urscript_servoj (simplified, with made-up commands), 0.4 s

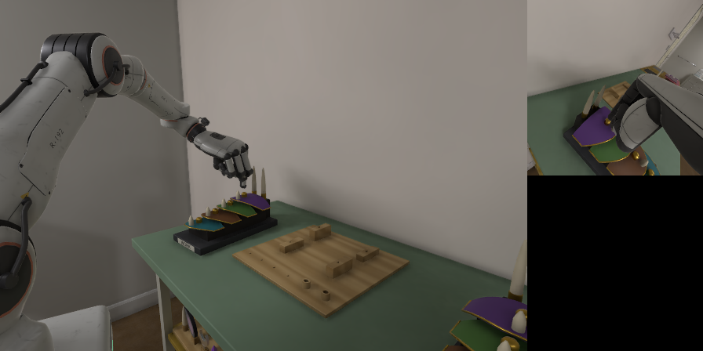R joints -60 43 65 -82 102 92, 571 486 144, 29 -3 -96, 61 -76 21, 0, tips 30 63 114, 25 67 176, 9 62 106, -15 57 94, -31 55 85. Torso joints 450. Camera 227 -386 379, 42 88 -22, 90 -44 -1
servoj([-1.0402, 0.7451, 1.1398, -1.4227, 1.7849, 1.6140])
rq_move(255)
set_thumb([0.030, 0.063, 0.114])
set_index([0.025, 0.067, 0.176])
set_middle([0.009, 0.062, 0.106])
set_ring([-0.015, 0.057, 0.094])
set_little([-0.031, 0.055, 0.085])
set_torso([0.450])

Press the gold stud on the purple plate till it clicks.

servoj([-1.0416, 0.7634, 1.1768, -1.4072, 1.7327, 1.6840])
set_index([0.024, 0.068, 0.177])
set_middle([0.009, 0.061, 0.106])
set_little([-0.031, 0.055, 0.084])
